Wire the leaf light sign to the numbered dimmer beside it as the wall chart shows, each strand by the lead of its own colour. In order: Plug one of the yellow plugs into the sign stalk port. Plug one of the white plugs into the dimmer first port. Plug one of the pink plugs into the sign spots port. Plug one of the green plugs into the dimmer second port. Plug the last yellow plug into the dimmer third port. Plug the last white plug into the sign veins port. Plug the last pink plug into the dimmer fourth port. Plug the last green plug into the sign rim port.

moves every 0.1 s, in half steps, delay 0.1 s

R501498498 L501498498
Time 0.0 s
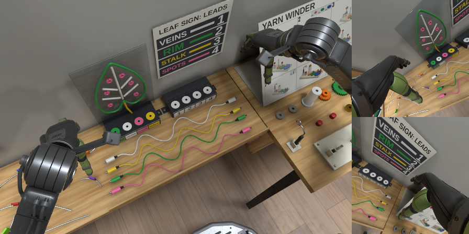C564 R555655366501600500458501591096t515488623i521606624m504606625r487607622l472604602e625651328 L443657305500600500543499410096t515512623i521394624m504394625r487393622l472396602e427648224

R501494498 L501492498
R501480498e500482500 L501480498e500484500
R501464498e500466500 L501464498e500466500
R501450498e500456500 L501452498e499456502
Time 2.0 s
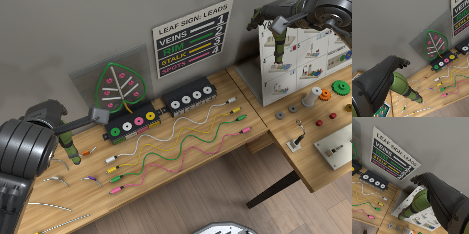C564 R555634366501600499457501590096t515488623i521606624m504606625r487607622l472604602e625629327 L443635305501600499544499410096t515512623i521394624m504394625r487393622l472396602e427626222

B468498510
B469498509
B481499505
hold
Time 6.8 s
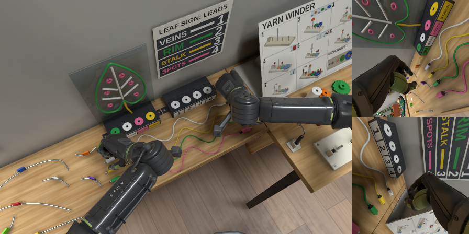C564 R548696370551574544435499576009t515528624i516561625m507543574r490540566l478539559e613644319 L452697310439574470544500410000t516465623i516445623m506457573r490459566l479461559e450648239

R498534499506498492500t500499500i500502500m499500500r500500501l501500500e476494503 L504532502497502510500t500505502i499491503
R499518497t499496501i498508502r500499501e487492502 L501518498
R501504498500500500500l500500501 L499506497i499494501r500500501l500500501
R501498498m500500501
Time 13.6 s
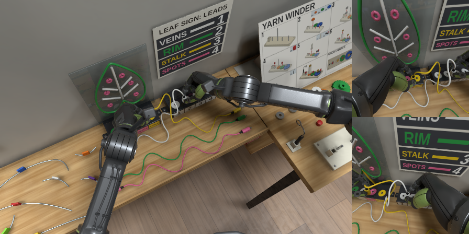C564 R505692362438577483473499596002t515535624i516559626m506545565r490542558l478541552e613647318 L476693347550577540563500422002t515466624i516441625m506455565r490458558l479459552e454664232

R470512505491504525500t501506498i501493498 L509514530516498479500t501494498i500506498m500500498r500499499l500499499
R479512505496502512500 L503512520507498490500m500500499
R491510504 L501508512l500500501
R495504502 L499504506m500500501r500500501
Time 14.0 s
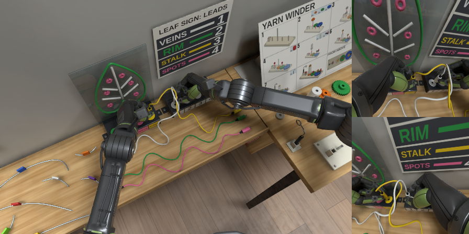C564 R501695363432571482474500597002t515534624i516559626m506545565r490542558l478541552e609652317 L477695351555570545563499423003t515466624i516441625m507455564r490457557l478458552e457666235

hold
R501498498
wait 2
R504502500502500501500 L500500496
R505504503504500500500 L498504495
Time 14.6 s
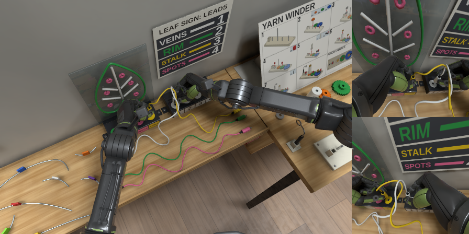C564 R501695363432571482474500597002t515534624i516558626m506545565r490542558l478541552e609652317 L477695352555571545563499423003t515466624i516441625m507455565r490457558l478459553e457666235

R504510502507500499500 L498510495
R501514498 L500512496
R502514496 L501512498
R501510498502500501500 L501510498
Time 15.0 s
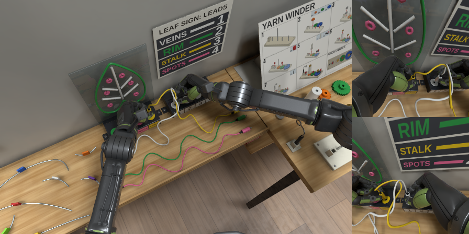C564 R501698364432572484474497596002t515534624i516558626m506545565r490542558l478541552e609654316 L477698351555571545563499423003t515466624i516441625m507455565r490457558l478459553e458668234

R501510498 L501508498
R502508496 L502506496
L502504496
R502502496
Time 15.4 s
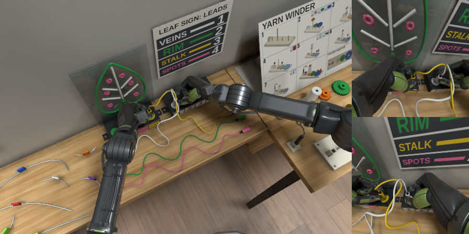C564 R501700364432571485474496596002t515534624i516558626m506545565r490542558l478541552e609655316 L477700351555571545563499423002t516466624i516441625m507455565r490457558l478459553e458668234

R499502497t500508498i501492497 L501502498t500493498i501507498r500500499
Rt501510498i502491497m500500499r500500499l500501499 Lt500491498i501508498m500500499l500500499
Rt501511497i502489497m500500498 Lt501490497i502510497r500500498
Rt501513496i502488496 Lt501489497i502511496m500500498l500499498
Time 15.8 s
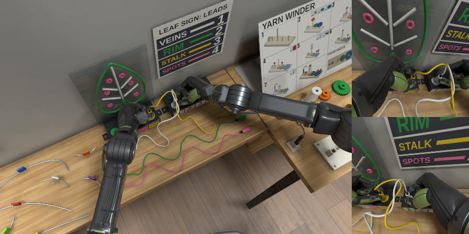C564 R501700364432571485474496596002t515534624i516558625m506545565r490542557l478541552e609655316 L477700351555571545563500423002t516465624i516441625m507455564r490457558l478459552e458668234

Rt501514495i502486495r499501499 Lt501488496i502513495
R501502498t501517494i503483493 Lt501484495i502516494
R501504498t502524490i504477489 L501502498t502477491i504522490
R502506496t502525490i504476489 L501506498i504523490
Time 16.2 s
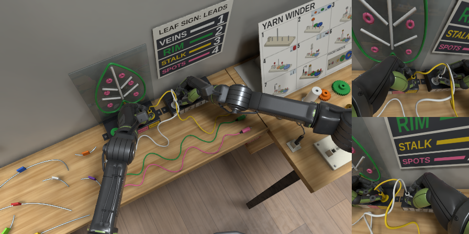C564 R501700364432571485474496596001t516535624i517558626m506545563r490543556l478542551e609655316 L477700351555571545563500423001t516465624i516442625m507455563r490457556l478458551e458668234

R502508496i503476489 L502510496t502476490i504524489
R502512496 L500512496i504524489
R500516496 L500514496
R502518496 L499516497
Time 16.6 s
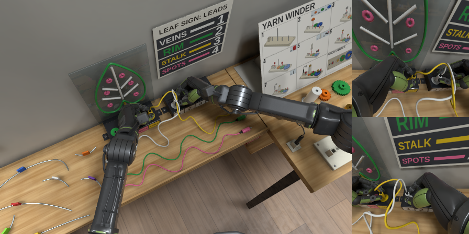C564 R502701364431571485474495596001t516535624i517557625m506545563r489543556l478542551e608656315 L477701351555570545563500423000t516464624i519442625m507455563r490457556l478458551e459669234

R502520496 L499520497
R502522496 L499522497
R502524496 L500522496
R502526496 L500518496
